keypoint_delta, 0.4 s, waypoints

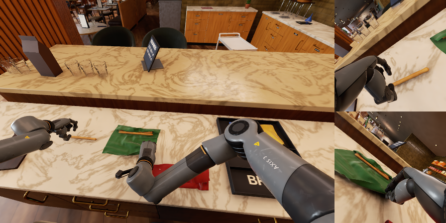R -93 612 320, 3 92 38, 8 -38 92, 0, tips 16 39 124, 24 51 125, 6 51 125, -13 48 121. L -504 590 410, 0 100 1, 6 1 -100, 13, tips 18 -25 107, 26 -65 108, 6 -44 74, -13 -40 66. Base. Head 6 46. Camera 645, 0 72 70, 100 0 0

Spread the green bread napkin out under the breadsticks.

R501500501499502495499499504t504527488i499484493m500492496r499501500 L486508504500501499500499509t500500501i500498500m500500501r500501501 B499500500 E499500
